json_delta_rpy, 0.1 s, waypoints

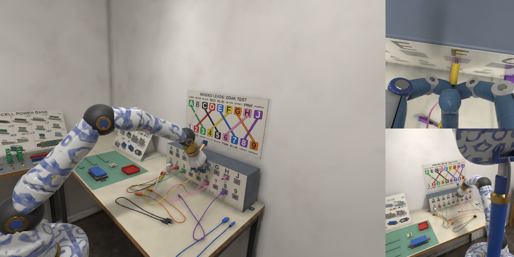R 718 -102 128, 57 9 -82, -28 -92 -29, 8, tips 0 -6 133, 4 10 130, 17 -10 95. Base. Camera 30 -677 561, 70 67 -24, 70 -71 6

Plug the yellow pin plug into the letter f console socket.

{"arm": {"position": {"x": 11.6, "y": -2.5, "z": 2.9}, "rotation": {"roll": -0.1, "pitch": -0.4, "yaw": -0.2}, "grip": 0.00, "thumb": {"thumb_x": 0.0, "thumb_y": 5.3, "thumb_z": -3.8}, "index": {"index_x": -6.0, "index_y": -10.9, "index_z": -7.0}, "middle": {"middle_x": -0.1, "middle_y": 0.1, "middle_z": 0.0}}, "base": {"forward": 0.1, "left": -0.4, "turn_left": 0.0}}
